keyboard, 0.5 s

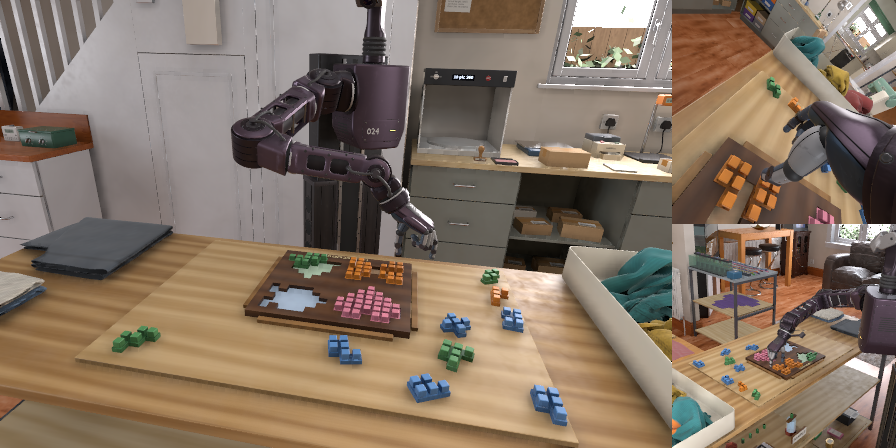R 184 365 778, 0 100 1, 97 0 -23, 39, tips 13 4 105, 12 75 105, 5 37 62, -8 34 55, -18 33 50. Base. Camera 444, 1 36 93, 100 -3 0

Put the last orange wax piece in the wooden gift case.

> d115 f10 s36 k1 e3
